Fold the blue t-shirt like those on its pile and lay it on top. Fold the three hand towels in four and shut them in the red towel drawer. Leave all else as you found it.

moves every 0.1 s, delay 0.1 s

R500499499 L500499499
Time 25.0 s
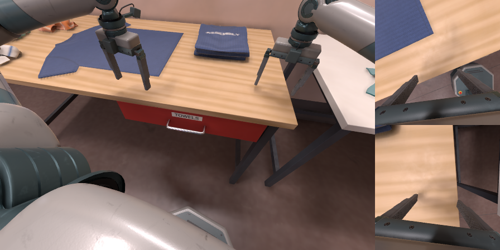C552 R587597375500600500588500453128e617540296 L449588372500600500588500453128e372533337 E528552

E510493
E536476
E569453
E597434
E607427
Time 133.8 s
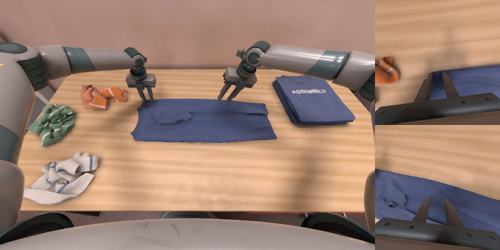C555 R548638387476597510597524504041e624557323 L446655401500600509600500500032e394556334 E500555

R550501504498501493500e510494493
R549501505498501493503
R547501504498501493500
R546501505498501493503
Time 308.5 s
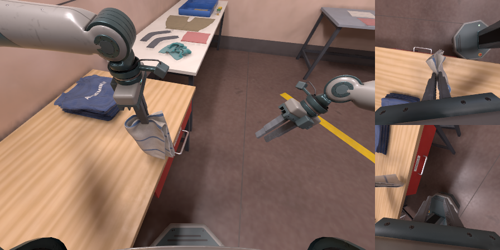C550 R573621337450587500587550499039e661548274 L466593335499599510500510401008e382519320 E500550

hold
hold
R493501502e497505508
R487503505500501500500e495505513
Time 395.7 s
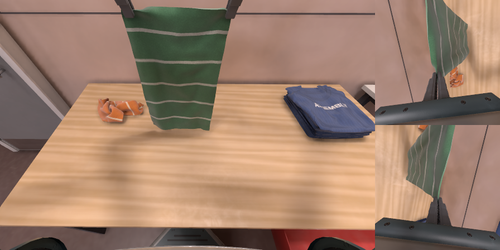C550 R529531373501582557500443582003e608498317 L462530373501582557500557418004e384500312 E500550

R500531479494500501500 L501531479494500500500
R500529476493500500500 L500529476493500500500e494509501
R500527473493501500500 L500528473492500500500
R500525472492501500500e503506502 L499525472492501500500
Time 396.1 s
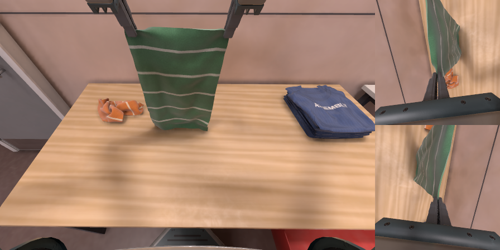C550 R528541367500585552501448585003e610502319 L462540368500585553499553415004e382503313 E500550

R500524470492500500500 L499524469492501500500
R500523469492500500500 L500523469492500500500
R500523468492500500500 L500523468492500500500
R500523468492500500500 L500523468491500501500
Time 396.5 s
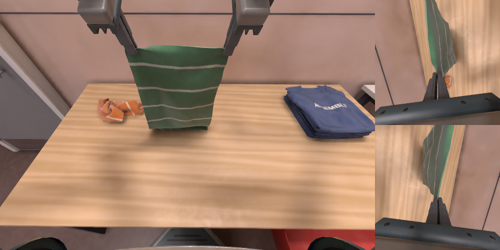C550 R528549358500589545501455589003e611504319 L462549359501589546499546411004e380505312 E500550

R500523468491500500500 L500524468491500501500
R500524469491500500500 L500524469491500500500
R500524470491500500500 L500524470491500500500
R500525471491500500500 L500525471491500500500
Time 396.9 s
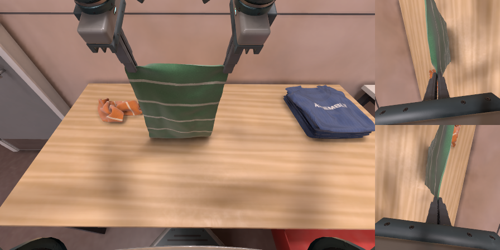C550 R528557349500593537501463593003e612506320 L462557350500593538499538407004e379508313 E500550

R500525471491500500500 L500525471491500500500
R500525471491500500500 L500526471490500500500e498508502
R500525471491500500500 L499525471490500500500e498509502
R500525471490500501500e500512504 L499525470490500500500
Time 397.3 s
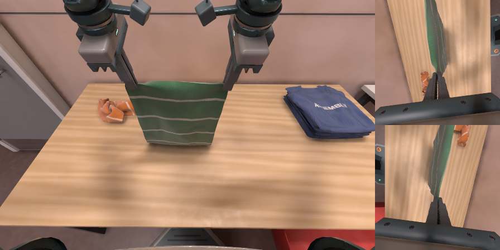C550 R528565340500596529501471596003e612510322 L462565341500596529499529404004e378511314 E500550

R500525471490500501500e501512504 L500525470491500500500
R500525471490500500500 L500525470491500500500
R500525471491500500500 L500525471491500501500
R500524470491500500500 L500524471490500500500
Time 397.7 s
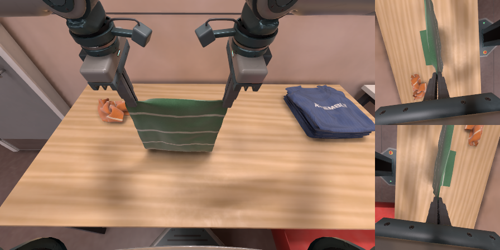C550 R528573331500598519501481598003e612513323 L462573332500598519499519402004e377513314 E500550

R500524470490500500500 L500524470489500500500
R500523470489500500500 L500524470489500500500
R499523470488500500500 L499523469488500500500
R500523469488500500500 L499523469488500500500
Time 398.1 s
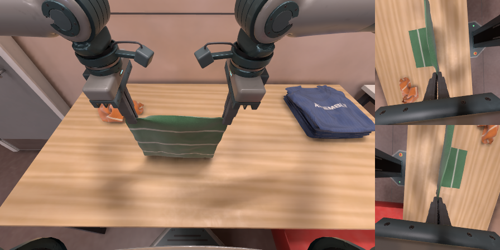C550 R528581322500600509501491600003e612517325 L462581323500600509499509400004e377517316 E500550

R500523469488500501500 L500523469488500500500
R500522470488500501500 L500522470488500500500
R500521471489500500500 L500520471489500500500
R500518474490500500500 L500518474490500500500
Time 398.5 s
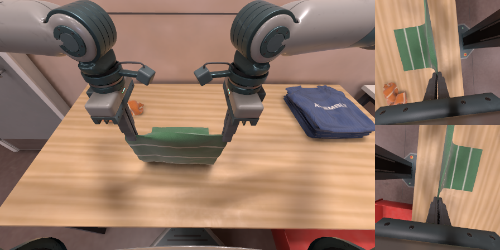C550 R528589312500600496501504600003e612523327 L461589313500600496499496400004e377523318 E500550

R500515477491500500500 L500516477491500500500
R500512481493500500500 L500513481493500500500e500510503
R500509485494500500500 L500509485494500500500
R500506490 L500505490
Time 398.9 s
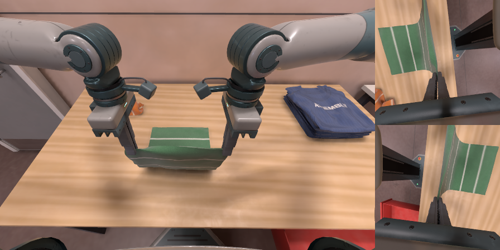C550 R528595305500599486501514599003e611528328 L461595306500599486499486401004e377527319 E500550

hold
L500501497
L500500498499500500500
hold
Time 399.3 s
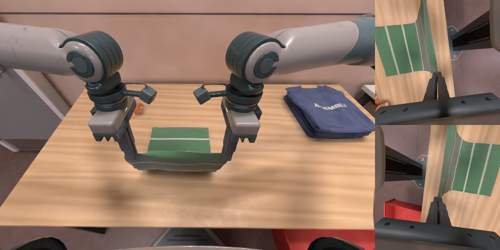C550 R528596303500599483501517599003e611530329 L461596304500599483499483401004e377528319 E500550

hold
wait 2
R501500499 L501499500
R501501500
hold
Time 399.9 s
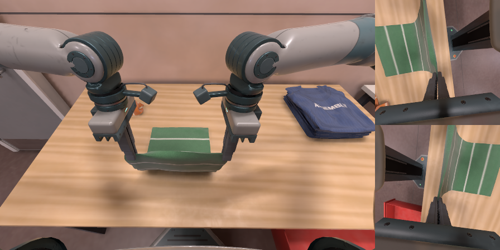C550 R528596303500599483501517599003e611530329 L461597304500598483499483402004e377528319 E500550

hold
R500499499
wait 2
R499500503498500500500 L499500503498500500500
R498501509496500500500 L498501509496500500500
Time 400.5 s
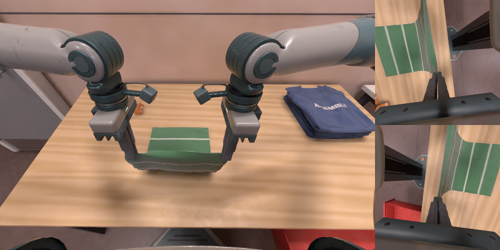C550 R528597303500599483501517599003e611531329 L461596304500598483499483402004e377528320 E500550

R496503516494500500500 L496503516494500500500
R495504521492500500500e500514503 L495505521492500501500
R495506526490500500500e497516504 L494507526490500501500
R495508529489500500500e496518505 L495509529489500501500
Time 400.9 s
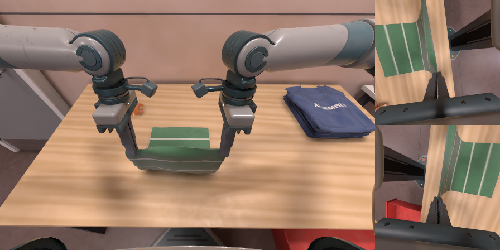C550 R527597307500597477501523597003e611533330 L460597308500597477499477403004e376531319 E500550

R497511530489500501500e497519504 L497511531490500500500
R499513530492500500500 L499513531492500500500
R500516529494500500500 L499516529494500500500
R500518528495500500500 L500518528495500500500
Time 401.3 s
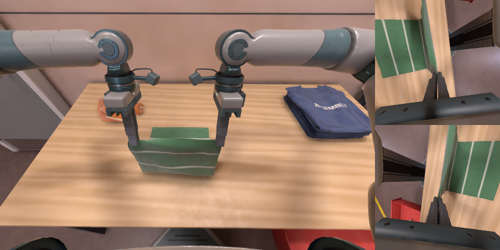C550 R526600317500594465501535594003e610539331 L459600318500594466499466406004e377536321 E500550

R500521528496500500500 L500521528496500500500
R501523527496501500500 L501523527496500500500e512515510
R501525527496500500500 L501525527496500501500
R501527526496500500500 L501526526496500501500
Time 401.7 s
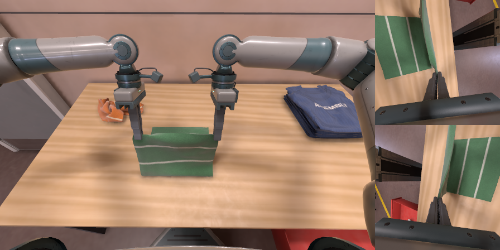C550 R525607326500592460501540592003e608544332 L459607327500592460499460408004e380542324 E500550

R501528526496500500500 L501527526496500500500
R501528526497500500500 L500527526496500500500
R501527526497500500500 L500527526497500500500
R500527525497500500500 L500527525497500500500
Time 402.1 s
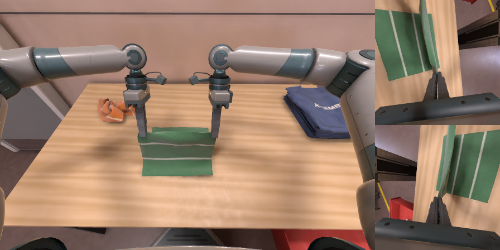C550 R526616335500590456501544590003e605551334 L459616336499590456499456410004e384548327 E500550

R500526525496500500500 L501526525497500500500
R501526525496500500500 L501526525496500500500
R501526525497500500500 L501526525
R501527525497500500500 L500526525497500500500e523515511
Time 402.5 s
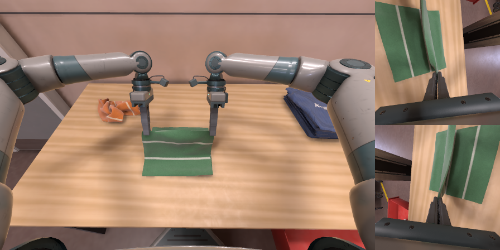C550 R526625344499587451501549587003e600557335 L459625345500588452499452412004e390554330 E500550

R501526524497500500500e479514506 L500526524497500500500
R500526524497500500500 L500526524496500500500
R500526524497500500500 L500526524
R500526524497500500500 L501526525497500501500
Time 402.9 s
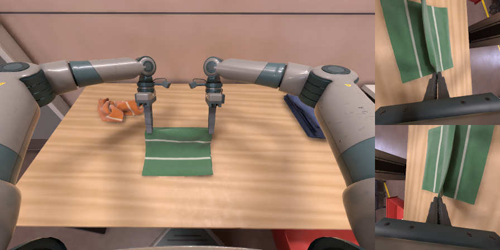C550 R526633352499585448501552585003e594562337 L459633353500586448499448414004e396558333 E500550

R501527524497500500500 L500526524497500501500
R501525524497500500500 L501526524497500501500
R501524522 L501524522497500500500
R501521519498500500500 L500521519
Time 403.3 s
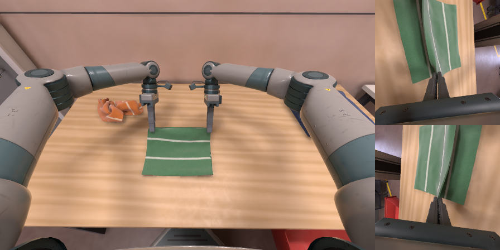C550 R526642360499583444501556583003e586568338 L459642361499583445499445417004e405564336 E500550

R501517515 L500516515
R500513511499500500500 L500512511499500500500
R500507507 L500507507
hold
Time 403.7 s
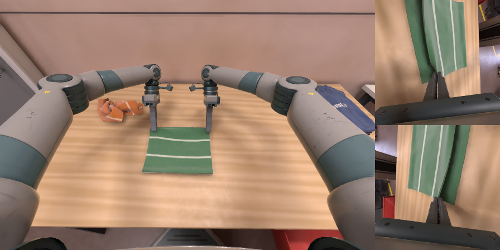C550 R526648366499582443501557582003e578572339 L459648367500582443499443418004e413569337 E500550

hold
hold
hold
R500500501 L501500500
R501502503 L501502501
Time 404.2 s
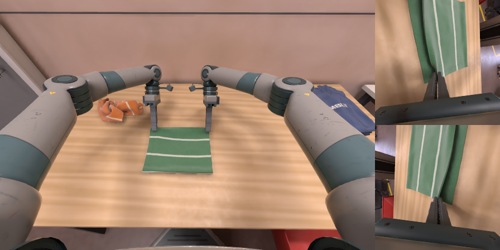C550 R526649367499582443501557582003e577572339 L459649368500582443499443418004e415570338 E500550

R501503505 L501503502
R501503505500500499527 L501503502500501500526
hold
hold
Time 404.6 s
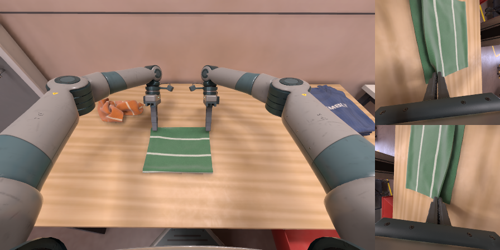C550 R526650369499582443501557582009e575573339 L460650369500582443499443418010e416570338 E500550

hold
hold
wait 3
R500499499 L500499500
R500499503501500500500 L500499503501500500500
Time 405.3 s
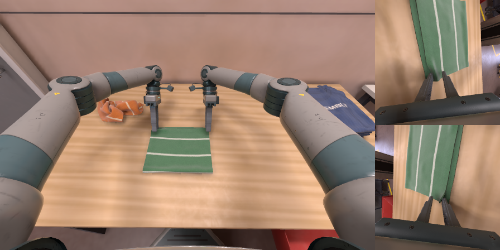C550 R526651369500582443501557582030e574573340 L460651369499582443499443418030e417571338 E500550

R500500507502500500500 L501500507502500500500
R500500512504500500500 L501500511504500500500
R500500516505500500500 L501500515505500500500
R500500518506500500500 L500500517506500500500
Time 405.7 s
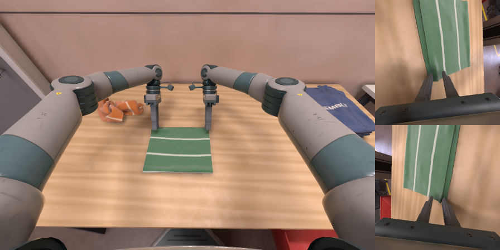C550 R526651372500583445501555583030e572573340 L460651372499583445499445417030e418571338 E500550

R501499518506500500503 L500500517506500500500e513495503
R501499516507500500500 L500500516507500500500
R501499514507500500500 L500499515507500500503
R500498511508500500500e501492501 L501497513508500500500
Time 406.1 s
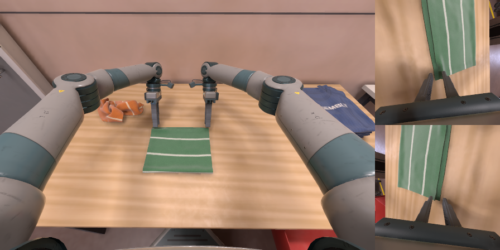C550 R526651378499587450501550587033e570572340 L460651378499587450499450413032e421569339 E500550

R500496508509500500500 L500495510509500500500
R499490506511500500500 L500489508511500500500
R498484504512500500504 L499484507512499500504
R497478503513501500500 L499479505513498500500
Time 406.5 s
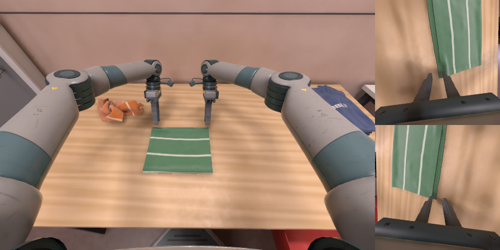C550 R526650381500591459501541591033e573569340 L460650381499591459498459409037e418566339 E500550

R496476500513503499500 L498476503514497500500
R493476493514507499500 L497476498515494501500
R490475486516510499504 L497475493516490501504
R487475477516512499500e531476495 L496475488516488501500
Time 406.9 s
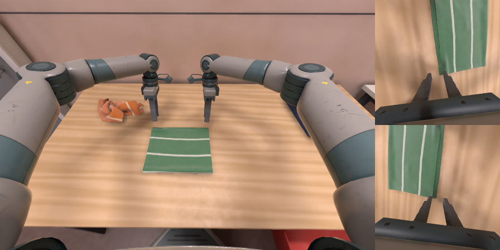C550 R524643381500596474506526596041e583562340 L459643383499597474503474403041e407560337 E500550

R485474471516512499500 L495474485515488501500e462478485
R485477470513511499500 L495477484513489500500e469480487
R487481473510509499500 L496481485510491500500
R491489481 L498488489506494500500
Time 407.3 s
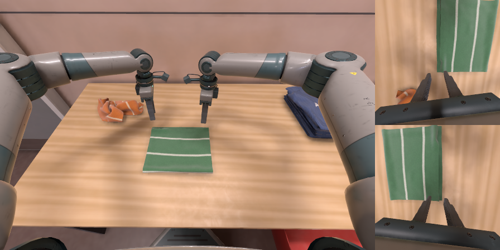C550 R520635373499600491518509598041e593553338 L458635379501600491516491402041e394552332 E500550

hold
R499498496
hold
hold
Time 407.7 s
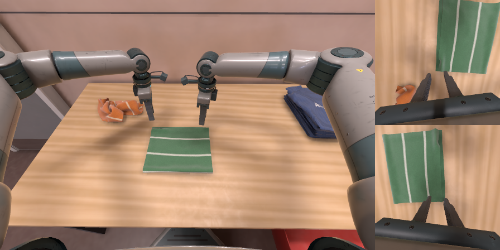C550 R518633370499600494522506597041e594551338 L457633377501600495520495402041e390549330 E500550

hold
hold
R500499496501502500500 L500499499500502500500
R499499492501504500500 L500499499501505500500
R498499487501506500500 L500499499501508500500
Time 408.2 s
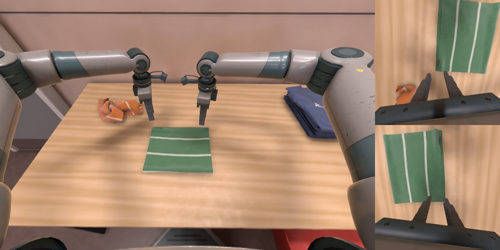C550 R518633369499600495523505597041e595551338 L457633377501600495519495402041e390549330 E500550

R498499483501508500500 L500499499501510500500
R496499479501509500500 L500499499501512500500
R495499476501511500500 L500500499502514500500
R493499473501513500500 L500500499502516499500
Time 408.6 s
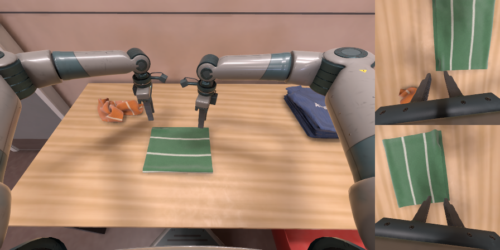C550 R517633364499600496531504595041e596551337 L457633377500600496507496400041e390549330 E500550

R492499472500514499500 L500500499502517499500
R491499472500514499500 L500499499502517499500
R490499472500514499500 L500499499502517500500
R489500473501514500500 L500500499502517500500
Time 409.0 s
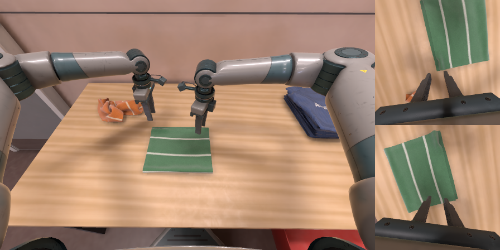C550 R514633356499600497545503589041e596551337 L457633377501600498489498401041e389550329 E500550

R488500474501514500500 L500500499502518500500
R487499475501514500500 L500500499502518500500
R486499476501515500500e488499504 L500500499502518499500e500498501
R486499477501515499500 L500500499501518499500
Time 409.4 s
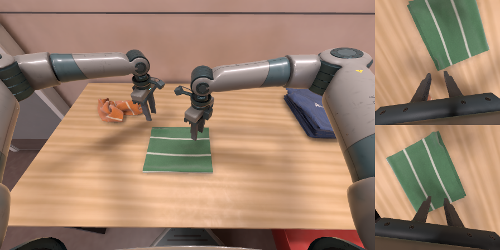C550 R510633348499600498559502581041e594551338 L457633377500600500469500405041e388550329 E500550

R486499478501515499500 L500500499502518499500
R485499478501514500500 L500500498502518500500
R484499479501514500500 L500500499502518500500
R484499480501514500500 L501500499502518500500
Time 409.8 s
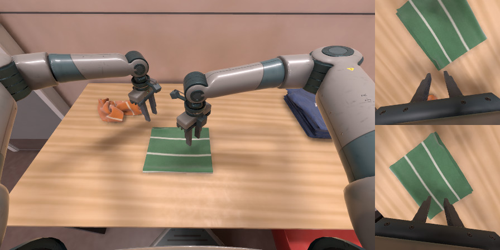C550 R506633341500600500571500570041e590551339 L457634377501600501451502413041e387549329 E500550

R483500481501514499500 L501500499502518499500
R481500482500514499500 L501500499501517499500
R479500482500515499500 L501501498501517499500
R477500483500515499500 L501502498501517499500
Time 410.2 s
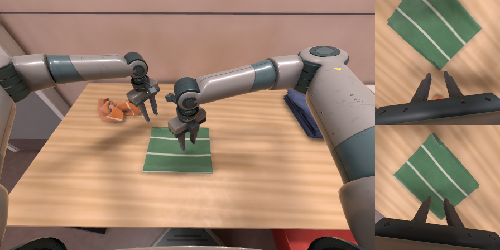C550 R500633335501600501581499558041e584551341 L457634377502600503435504424041e386550328 E500550

R476501483501515499500 L501503497501518498500
R475502484501514499500 L501504496501518498500
R473502484501514499500 L501504495501518498500
R472503485500514499500 L501505495501518499500
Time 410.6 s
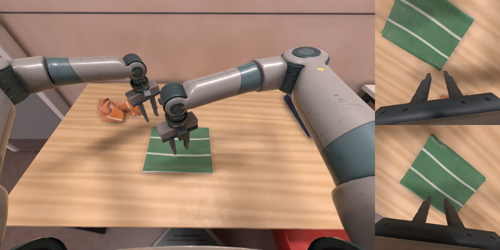C550 R492634330502600501590497544041e574553342 L457636376505600503421506439041e385551327 E500550

R471503486500514499500 L502506494501518499500
R471504487500514499500e465505501 L502507494501518498500
R470504488501514499500e464505500 L502508493501518498500
R470504489501515499500e464505499 L502508493501518498500
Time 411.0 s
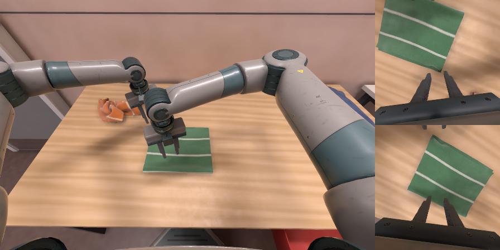C550 R483635326504600501596496529041e563555343 L457638375507600503411508456041e384553326 E500550

R470505491501514499500e465507498 L502509492501518498500
R470506493501513499500e465507497 L502509492501518498500
R470509494501512498500e465509496 L502509491501517499500
R470513495501510497500e461511494 L502509491501517499500
